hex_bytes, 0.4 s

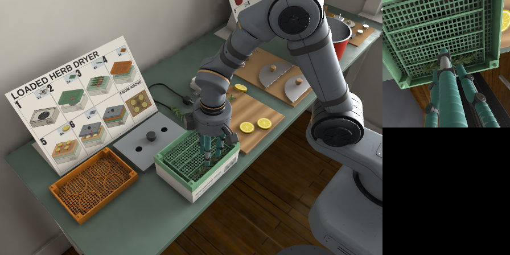R 51 777 591, 0 100 0, 24 0 97, 39. Base. Camera 888, 0 74 67, 100 0 0

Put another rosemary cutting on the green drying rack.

8ACB376A77FC80BB3AADE800800800
